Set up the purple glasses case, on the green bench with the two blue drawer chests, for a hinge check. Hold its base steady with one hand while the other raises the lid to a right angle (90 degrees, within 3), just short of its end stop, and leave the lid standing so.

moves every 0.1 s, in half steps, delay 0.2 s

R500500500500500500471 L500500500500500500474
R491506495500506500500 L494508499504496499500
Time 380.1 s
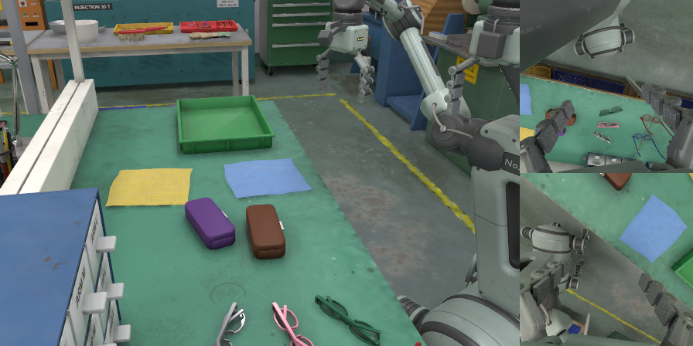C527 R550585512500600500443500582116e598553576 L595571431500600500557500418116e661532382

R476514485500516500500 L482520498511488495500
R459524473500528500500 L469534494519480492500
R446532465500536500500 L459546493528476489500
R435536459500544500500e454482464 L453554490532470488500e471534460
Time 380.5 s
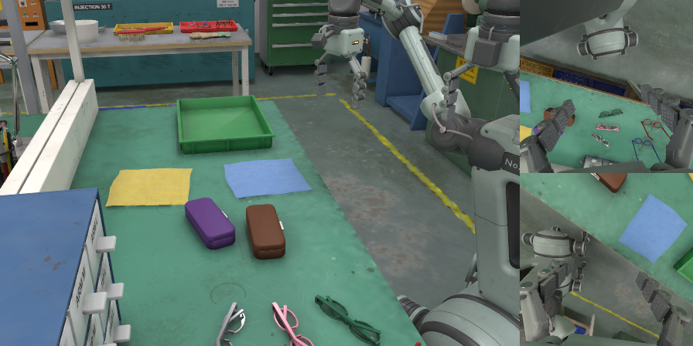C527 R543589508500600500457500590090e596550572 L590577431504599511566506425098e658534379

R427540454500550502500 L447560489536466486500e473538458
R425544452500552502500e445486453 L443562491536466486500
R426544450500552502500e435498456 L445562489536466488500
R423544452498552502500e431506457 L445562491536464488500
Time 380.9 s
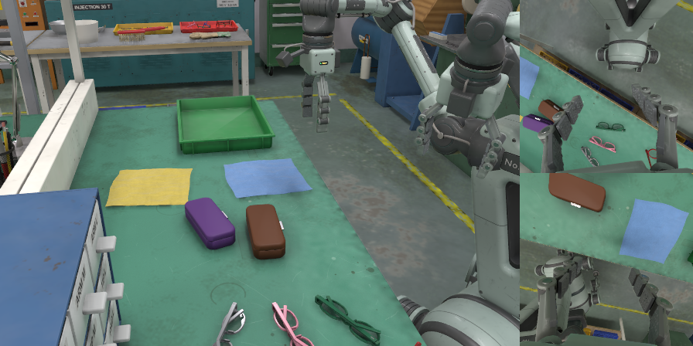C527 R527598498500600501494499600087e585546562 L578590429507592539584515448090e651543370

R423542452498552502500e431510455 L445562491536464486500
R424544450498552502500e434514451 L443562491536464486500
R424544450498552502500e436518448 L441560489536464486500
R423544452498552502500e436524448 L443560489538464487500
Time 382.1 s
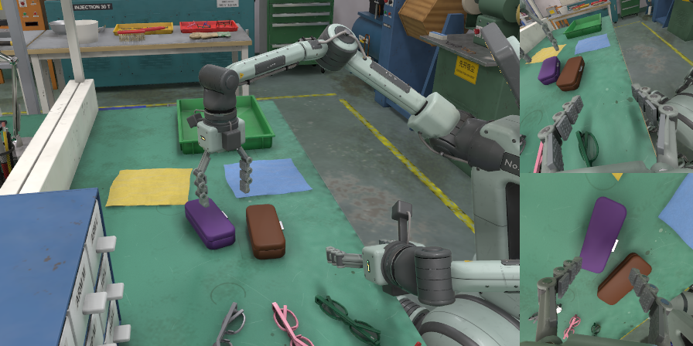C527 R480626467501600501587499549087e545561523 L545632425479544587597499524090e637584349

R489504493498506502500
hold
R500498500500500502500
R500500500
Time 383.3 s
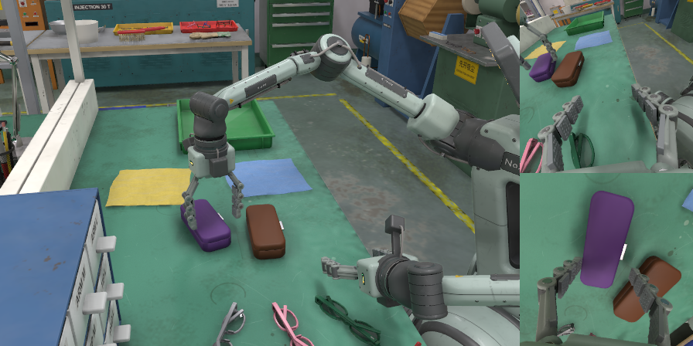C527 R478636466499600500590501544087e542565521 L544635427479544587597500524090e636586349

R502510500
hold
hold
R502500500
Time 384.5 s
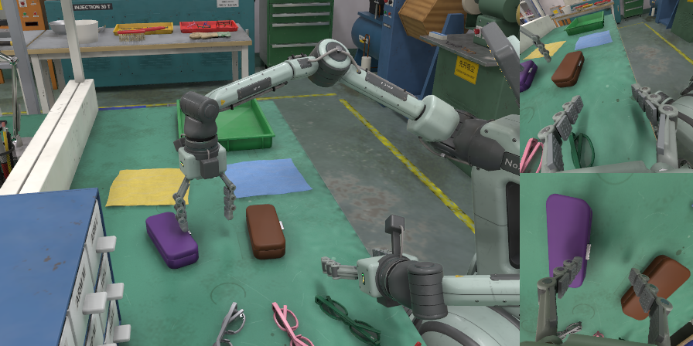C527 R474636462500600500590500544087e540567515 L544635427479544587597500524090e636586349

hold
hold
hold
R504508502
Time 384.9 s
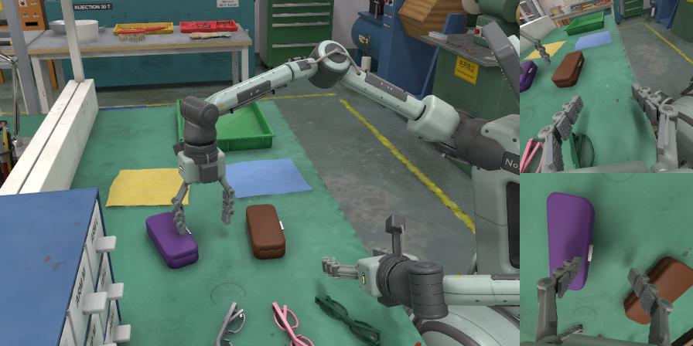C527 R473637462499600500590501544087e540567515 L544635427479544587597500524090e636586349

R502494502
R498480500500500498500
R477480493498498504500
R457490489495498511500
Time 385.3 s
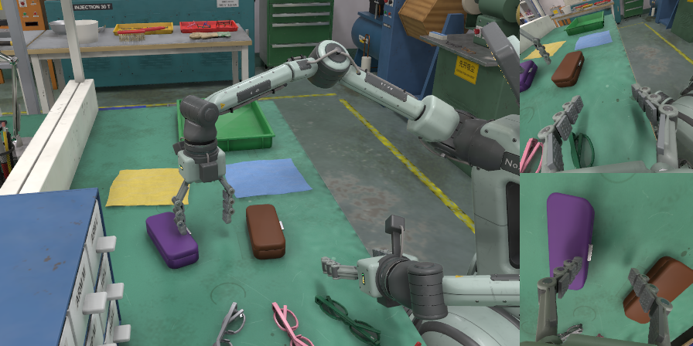C527 R472634462499600499590502544087e541567515 L544635427479544587597500524090e636586349

R445504487492498515500
R443508487492496515500
R453506488494496513500
R467506490497498512500
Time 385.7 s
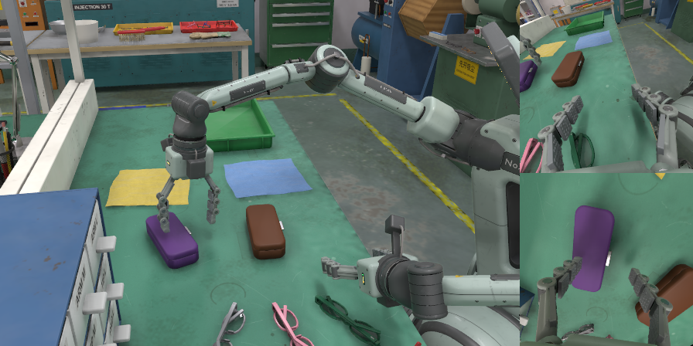C527 R462634459490599494588512545087e539570511 L544635427479544587597500524090e636586349

R480502496
hold
R500500500498500502500
hold
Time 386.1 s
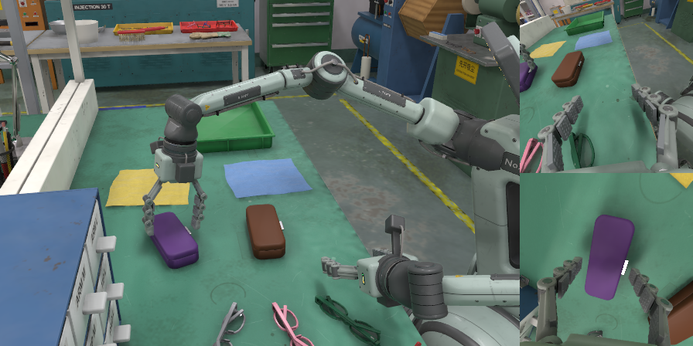C527 R457635458485599493587517546087e538571509 L544635427479544587597500524090e636586349

R500500502500500500500
hold
hold
R502518500
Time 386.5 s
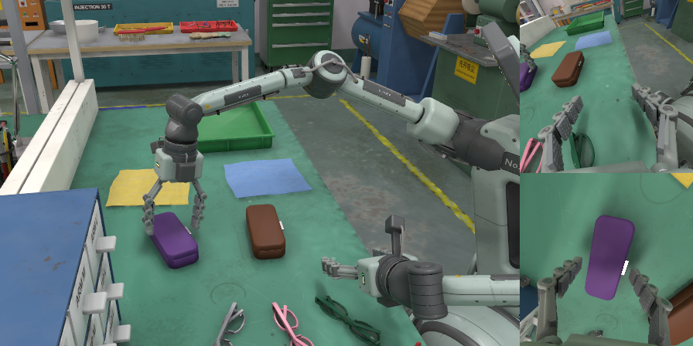C527 R457635458485598492587517546087e538571510 L544635427479544587597500524090e636586349

R506534503
R517528510503500494500
R532508516505500489500
R540496519508500485500
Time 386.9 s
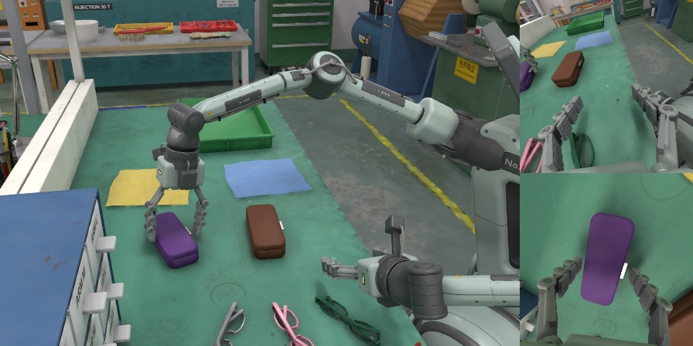C527 R460640460488599493588514546087e538572511 L544635427479544587597500524090e636586349

R538494521508500483500
R530494516508500485500
R523494509505500489500
R514496488e497506490
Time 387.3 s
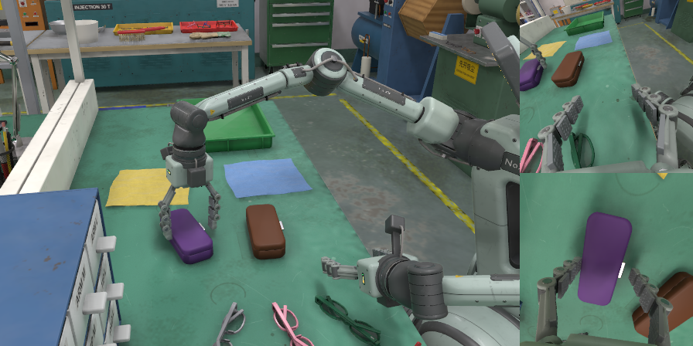C527 R468639463498600499588502547087e539570512 L544635427479544587597500524090e636586349

R506496470e492516483
R507498465e490518483
R508498469e490516487
R504500482e495508493
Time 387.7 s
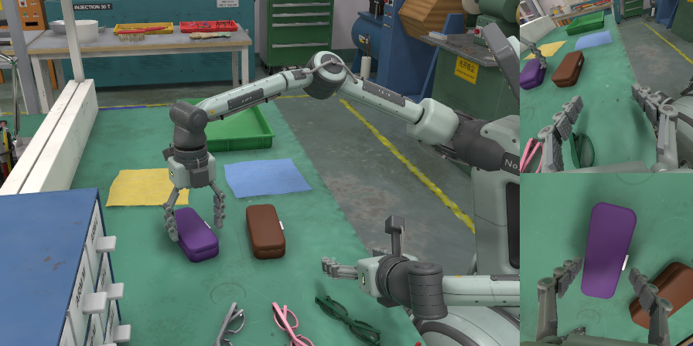C527 R470638458500600500588500547087e538573510 L544635427479544587597500524090e636586349

R501500494500500500500e498504498
hold
hold
R498502498500500500463
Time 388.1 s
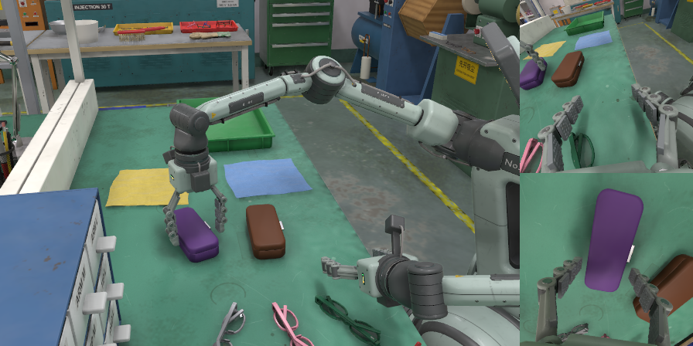C527 R470638456500600500588500547087e537574509 L544635427479544587597500524090e636586349

R499502496
hold
hold
hold
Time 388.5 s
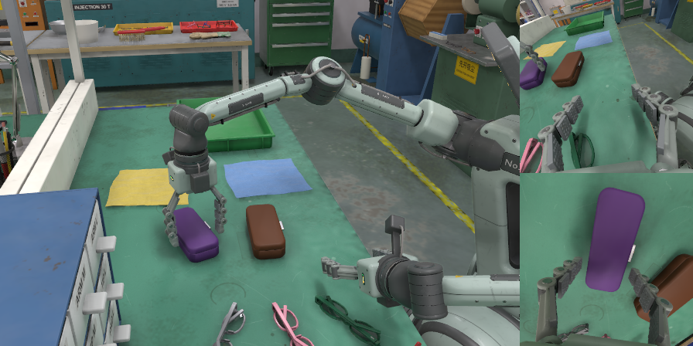C527 R470638455500600500588500547087e537574508 L544635427479544587597500524090e636586349

hold
hold
hold
hold
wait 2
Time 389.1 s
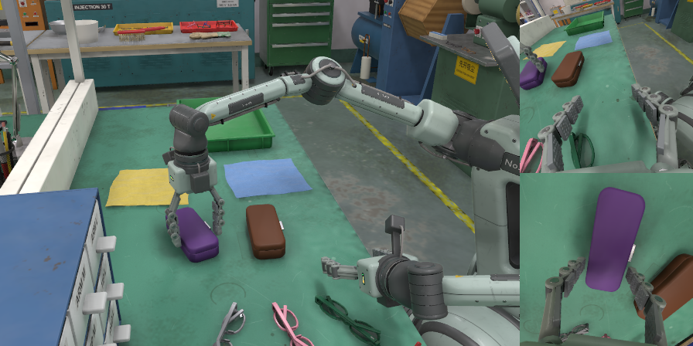C527 R470638455500600500588500547066e537574508 L544635427479544587597500524090e636586349

R500482500e498504502
R500460500e498502502
R506440499e504492501
R520432499500502500500e507482509
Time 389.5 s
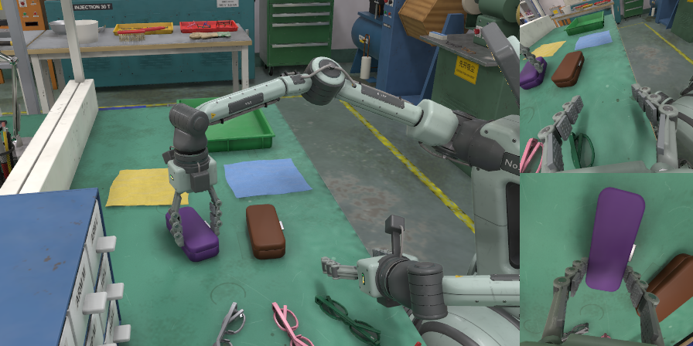C527 R470634456500600500588500547065e537575508 L544635427479544587597500524090e636586349

R553448497500506500500e513470538
R585472497500510500500e520464567
R601488499500512500500e521470571
R605496497500514498500e522478563
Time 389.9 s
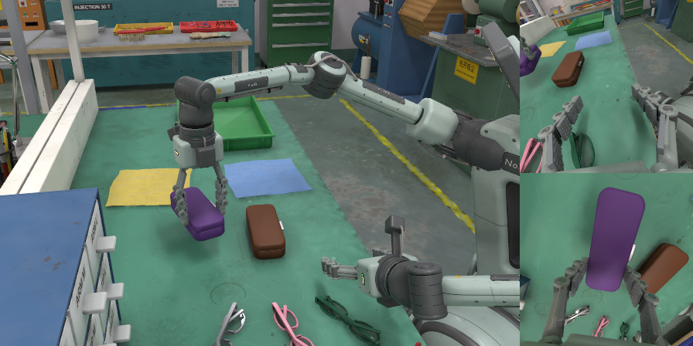C527 R478624455499600500590501544065e540568517 L544635427479544587597500524090e636586349

R605502497501514496500
R605502497501514496500
R605502497501514496500
R605502497500512498500
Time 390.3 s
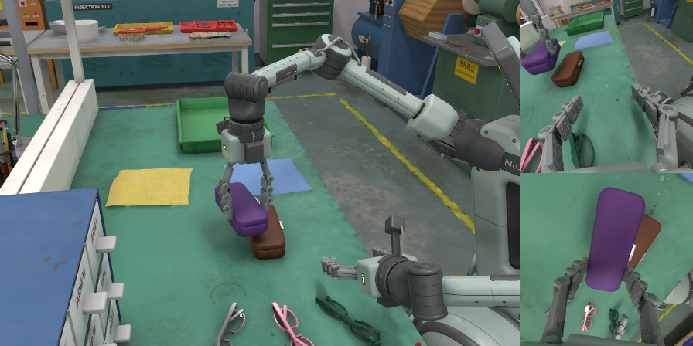C527 R504623454499600500594501533065e545564530 L544635427479544587597500524090e636586349

R603502495500512498500e517490528
R603504497500514498500e513492522
R595520498501512496500
R579538496501510496500 L500502502
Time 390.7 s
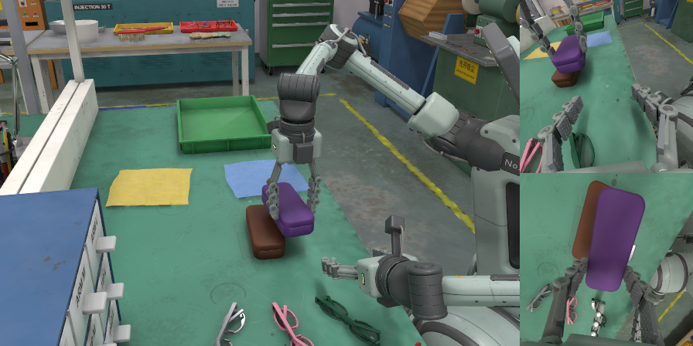C527 R524623454499600500597501525065e549561536 L544635427479544587597500524090e636586349

R547554498 L496514514
R516562500 L492528529
R500552500 L489536543
R500534498 L488538549
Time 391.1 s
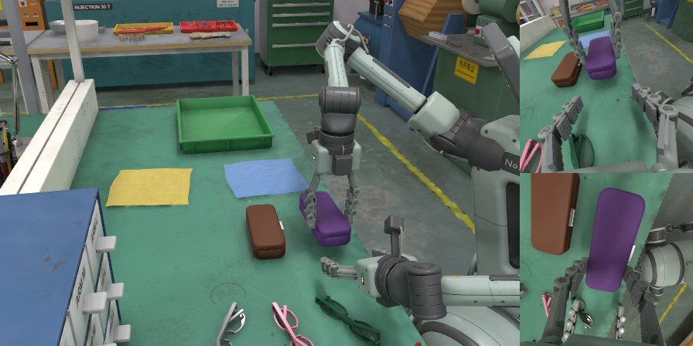C527 R538634454500600501598500519065e549561537 L543638430479544587597500524090e634588350

R500516500 L491528543
L494516531
L496508516
R500502500
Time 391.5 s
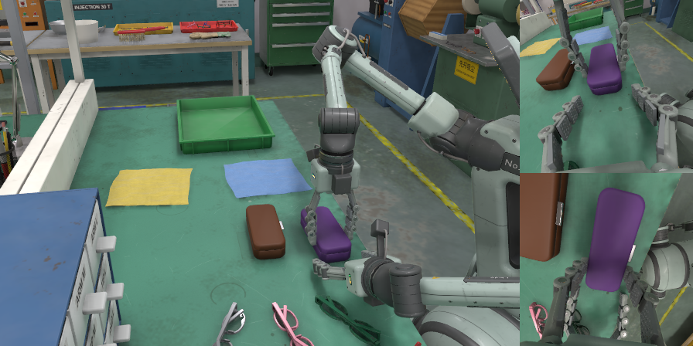C527 R538638454500600500598500519065e548562537 L541644439479544587597500524090e628591352

L500500500
hold
L500500500500500500460
L502498498500498500500
L502496498
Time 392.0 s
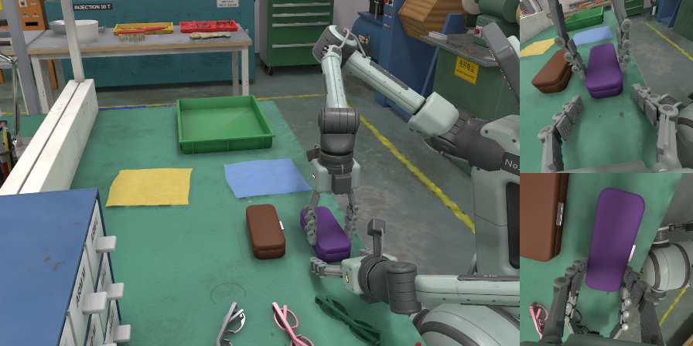C527 R538638454500600500598500519065e548562537 L541644440479544587597500524090e628591353

hold
hold
hold
hold
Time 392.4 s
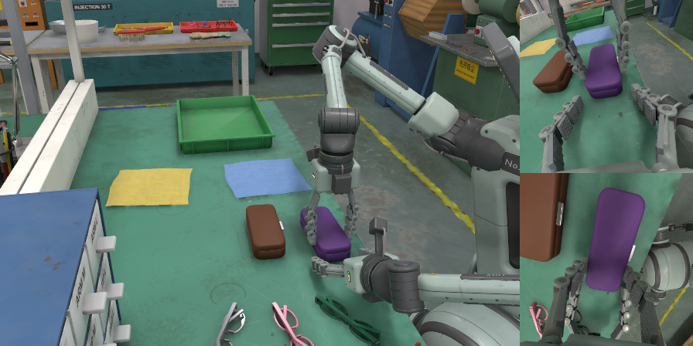C527 R538638454500600500598500519065e548562537 L541644440478544587597500525080e628591352

hold
hold
R498500500501500496500
R496498499501500490500
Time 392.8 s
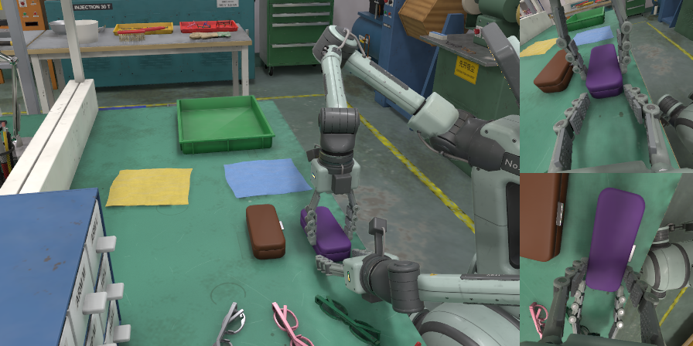C527 R538638454500600500598500519065e548562537 L541644440478544587597500525065e629591352

R492496499502500486500
R492496497502502484500
R490496497502502486500
R490496497502502486500
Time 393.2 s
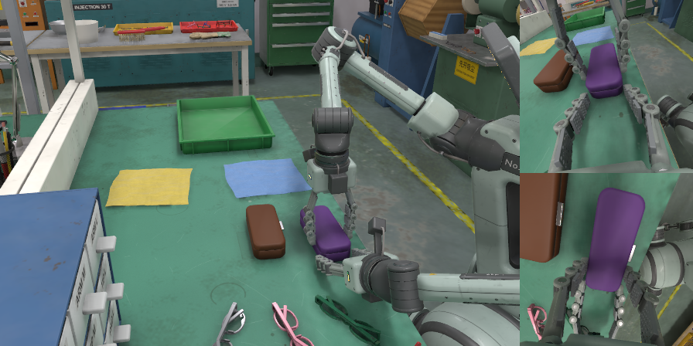C527 R538637454510600502598490519065e547563535 L541644440477544587597500525065e629591352

R490496499502502484500
R492494499503502480500e486516486
R492494499505502476500
R492494497505502472500
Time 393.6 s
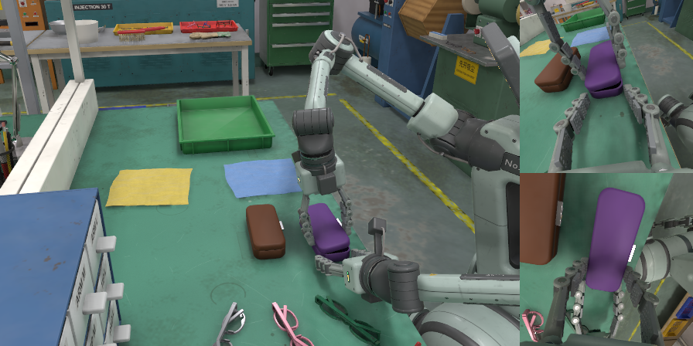C527 R537636453521598505596478519065e544566532 L541644440477544587597500525065e628591352

R494494497505502472500
R494496499505502472500
R496496499505500476500
R496498498502500482500
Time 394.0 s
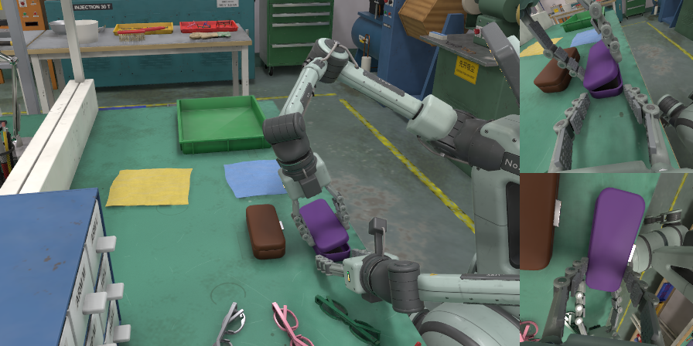C527 R535635453542590509589457517065e541569526 L541644440478544587597500525065e629591352

R498500498501500490500
hold
hold
R500500500
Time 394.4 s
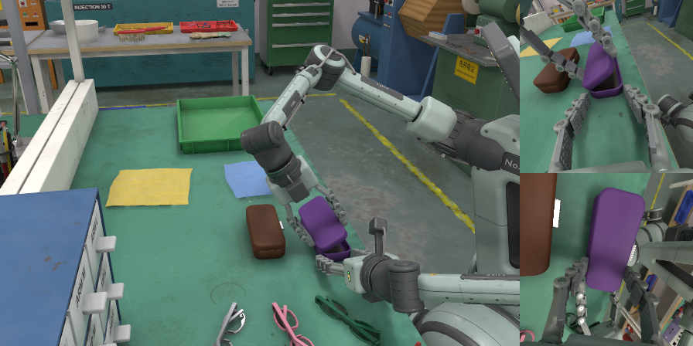C527 R535634453552585510583447516065e539571523 L541644440478544587597500525065e629591352

hold
hold
hold
R500500500500500500515
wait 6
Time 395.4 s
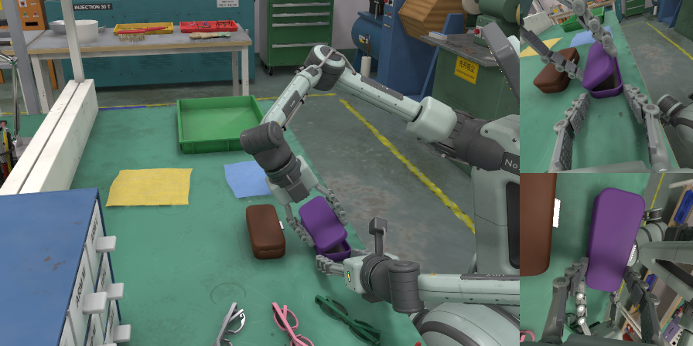C527 R535634453552585510583447516074e539571523 L541644440478544587597500525065e628591352

hold
R500500500497500512500
R500500500495498524500
R500500500494498530500
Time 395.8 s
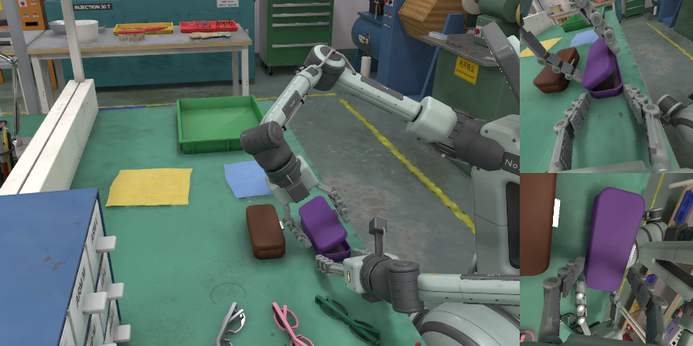C527 R535634453549587510585450517080e540570524 L541644440478544587597500524065e628591352

R498500498494500533500
R496498499492502535500
R496494499492500533500
R490486497494500531500
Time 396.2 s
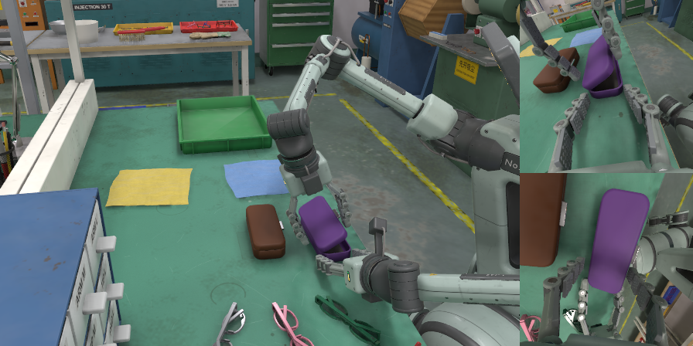C527 R534634453525597505595474519080e544565530 L541644440478544587597500525065e628591352

R484476496496500530500
R480474496495500522500
R476476497497500512500e504496502
R470480496e499500494
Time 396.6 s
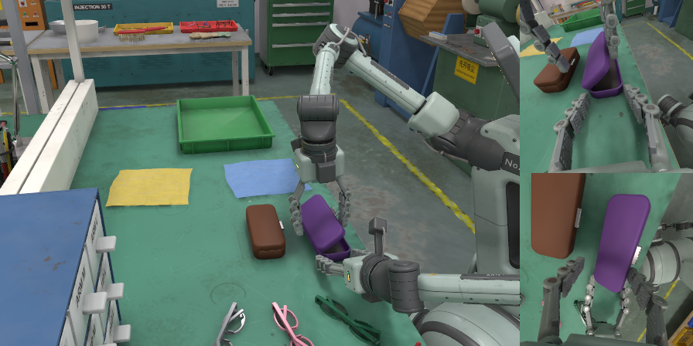C527 R531629452503600500598497520080e548560534 L541644440478544587597500525065e628591352

R469484494e496500487
R470488494e496500485
R472490495500500502500e496500487
R476494495
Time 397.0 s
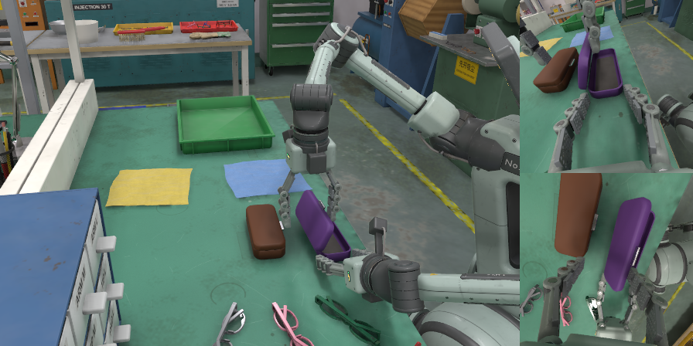C527 R524626451502600500598498520080e548560532 L541644440478544587597500525065e629591352

R480498496
R486500498
R492500499
R496500499
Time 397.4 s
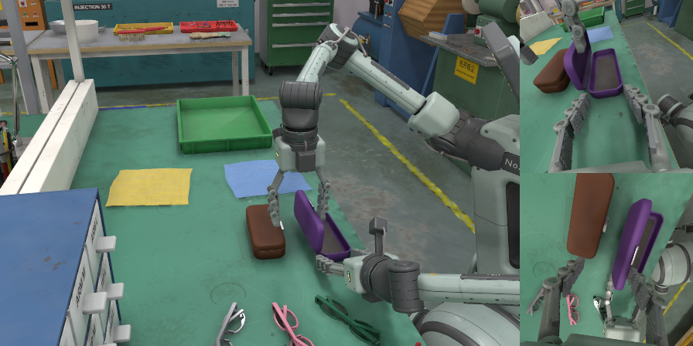C527 R521625450502600500598498520080e547560531 L541644440478544587597500525065e628591352

hold
hold
hold
R508488501 L500502500500500500525
R516476502
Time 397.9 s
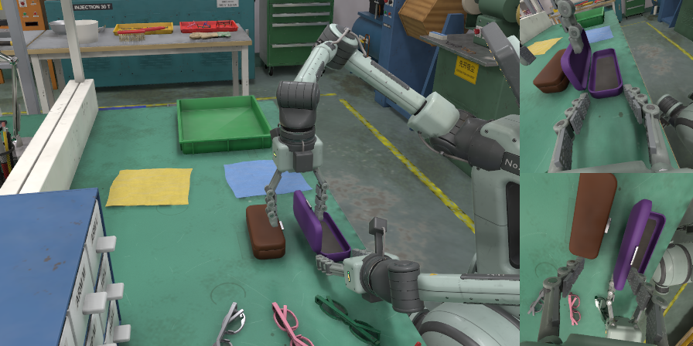C527 R520625450502600500598498520080e547560530 L541644440478544587597500525065e628591352

R518460502
R514450504
R512446503
R510448501
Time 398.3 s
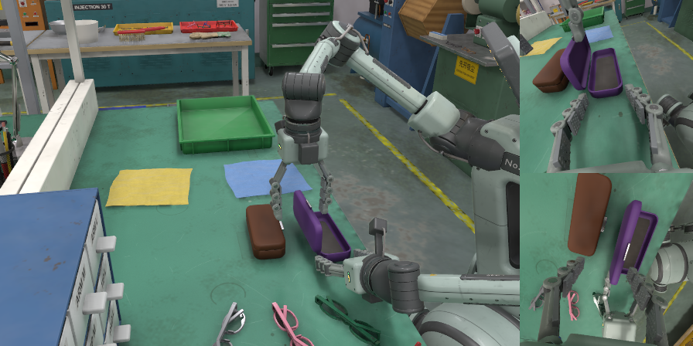C527 R523617451501600500598499520080e550557531 L541644440478544587597500525088e628591352

R508454501 L501494490
R508466501 L505488476
R506482501e500500498 L508478465
L511470459
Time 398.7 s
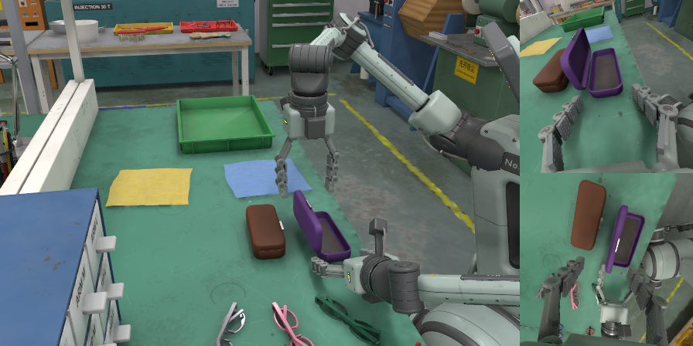C527 R525607451502600500598499520080e552554531 L542643437478544587597500525090e630590351

L511462457
L509460459
L508466467
L507474475
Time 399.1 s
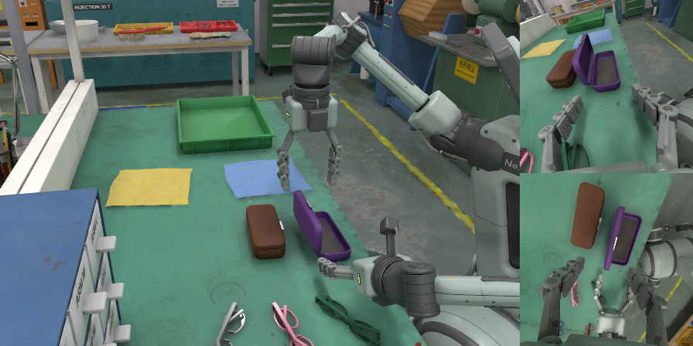C527 R526606451502600500598498520080e552554531 L544636429478544587597500525090e636587348

L504486486
hold
hold
hold
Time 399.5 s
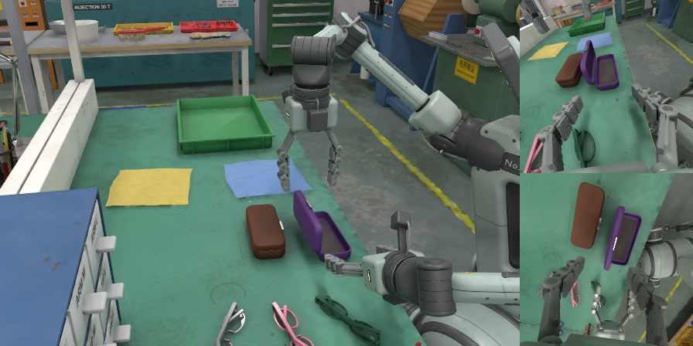C527 R526606451502600500598498520080e552554531 L545631424478544587597500525090e638586347

hold
hold
hold
hold
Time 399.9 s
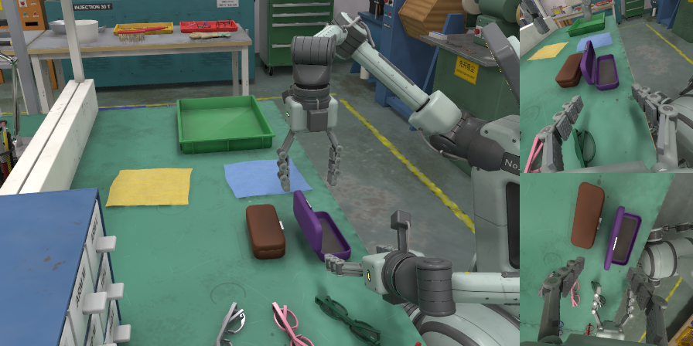C527 R526606451502600500598498520080e552554531 L545631425478544587597500525090e638586347

hold
hold
hold
hold
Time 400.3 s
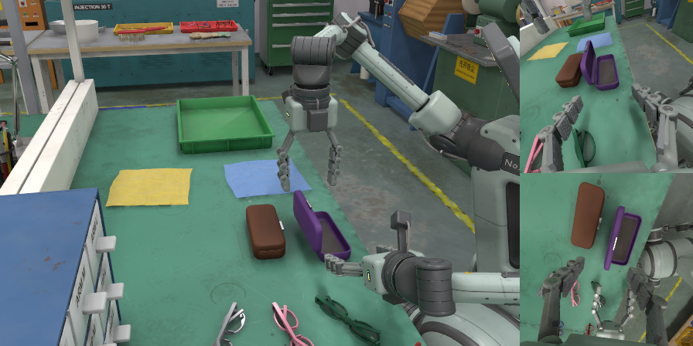C527 R526606451502600500598498520080e552554531 L545631425478544587597500525090e638586347

done
